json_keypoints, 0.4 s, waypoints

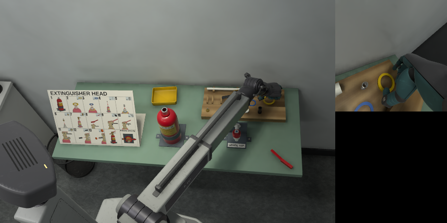R 838 -337 40, 9 6 -99, 59 -81 0, 34, tips 15 11 112, 15 84 112, 6 36 87, -9 31 78, -19 32 71. Base. Camera -228 -378 1557, 48 28 -83, 29 -95 -15
{"arm": {"points": [827.6, -343.6, 159.4, 822.1, -314.7, 39.9, 853.8, -358.3, 40.1], "thumb": [14.7, 11.5, 111.5], "index": [15.0, 84.1, 112.3], "middle": [6.1, 36.5, 87.1], "ring": [-8.6, 31.3, 78.2], "little": [-18.7, 32.0, 70.6]}, "base": [0.0, 0.0, 0.000]}

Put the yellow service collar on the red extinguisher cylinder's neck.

{"arm": {"points": [821.7, -343.3, 136.5, 815.9, -314.7, 17.0, 847.8, -358.7, 17.3], "thumb": [14.8, 11.0, 110.9], "middle": [6.1, 36.0, 87.8], "ring": [-8.6, 30.9, 78.5], "little": [-18.2, 32.0, 70.5]}, "base": [0.1, 0.0, 0.000]}
